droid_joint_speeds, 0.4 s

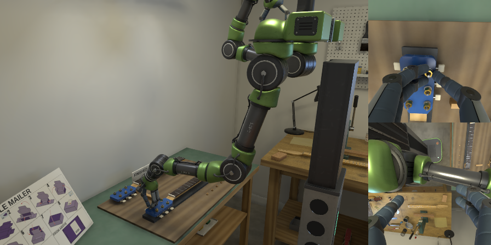R joints 14 93 114 9 104 -9, 222 -275 1747, -17 4 -98, 99 0 -17, 90, tips 0 -54 146, 12 53 147, -12 53 147. L joints 6 8 78 10 -48 164, 579 259 928, 0 -1 -100, 100 -9 0, 5, tips 0 13 146, 12 -9 147, -12 -8 147. Torso joints 836. Base. Camera -215 1189 1672, 53 -81 -27, -84 -55 1

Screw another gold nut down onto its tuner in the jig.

[0.01, 0.00, 0.00, 0.00, 0.00, 0.00, 0.29, 0.000, 0.000, 0.000, 0.000, 0.000, 0.000, 0.000, 0.000, 0.000, 0.00, 0.00, 0.00, 0.00, 0.00, 0.00, 1.00, 0.000, -0.019, -0.006, 0.000, -0.002, -0.005, 0.000, 0.001, -0.005, 0.000, 0.000, 0.000, 0.000]
